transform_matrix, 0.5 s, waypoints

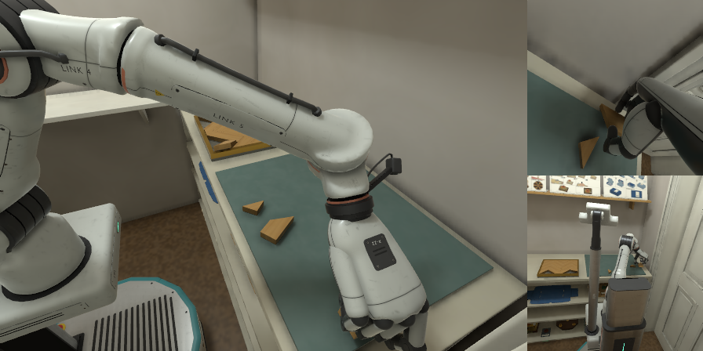R 628 -392 892, 1 0 -100, -3 -100 0, 21, tips 24 37 155, 24 96 157, 9 62 94, -14 60 83, -31 58 75. Base. Camera 398 -493 1326, 31 73 -61, 92 -39 0
matrix: 1.000 -0.026 0.009 0.628 -0.026 -1.000 -0.001 -0.392 0.009 0.001 -1.000 0.892; gripper: 0.021; thumb: 0.024 0.037 0.155; index: 0.024 0.096 0.157; middle: 0.009 0.062 0.094; ring: -0.014 0.060 0.083; little: -0.031 0.058 0.075
base: 0.000 0.000 0.000

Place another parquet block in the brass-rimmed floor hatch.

matrix: 0.991 0.135 0.007 0.651 0.135 -0.991 0.009 -0.341 0.008 -0.008 -1.000 0.908; gripper: 0.006; thumb: 0.026 0.051 0.151; index: 0.026 0.082 0.151; middle: 0.009 0.064 0.091; ring: -0.015 0.061 0.081; little: -0.030 0.058 0.074
